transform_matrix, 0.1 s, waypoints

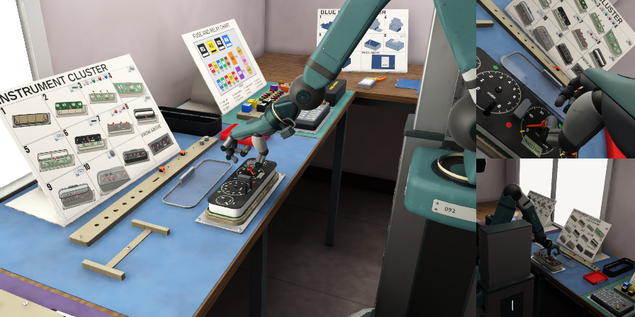R 95 -470 58, 0 -14 -99, 4 -99 14, 11, tips 18 29 106, 17 65 108, 6 44 74. Base. Camera 932 -103 514, -82 -37 -43, -41 91 -1
matrix: 0.999 0.045 0.005 0.095 0.045 -0.990 -0.137 -0.470 -0.002 0.137 -0.991 0.058; gripper: 0.011; thumb: 0.018 0.029 0.106; index: 0.017 0.065 0.108; middle: 0.006 0.044 0.074
base: 0.000 0.000 0.000

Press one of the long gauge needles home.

matrix: 0.999 0.045 0.005 0.100 0.046 -0.990 -0.136 -0.461 -0.001 0.137 -0.991 0.067; gripper: 0.010
